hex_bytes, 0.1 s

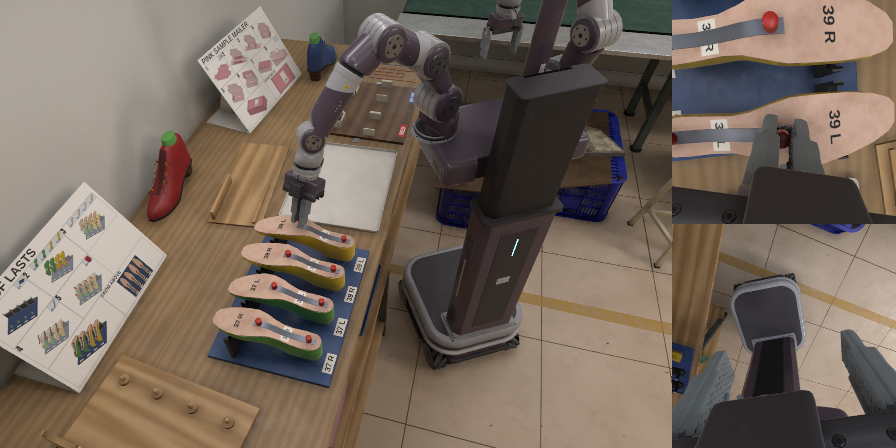R 493 836 1472, 0 100 0, 97 0 25, 94. L -136 933 849, -20 93 -32, -86 -1 52, 13. Base. Camera 1946, -3 75 66, 100 4 0

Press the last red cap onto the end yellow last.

8008008008008008000007FC807808800800800FF8800800800
